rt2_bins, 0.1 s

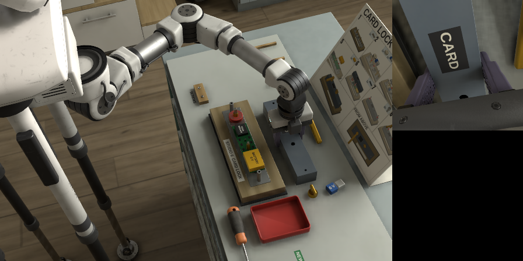R 734 -94 885, 0 1 -100, 100 -1 0, 56. Base. Camera 374 -912 2013, 8 64 -77, 97 -24 -10

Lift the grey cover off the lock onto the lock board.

0 128 128 129 128 128 128 88 128 128 128
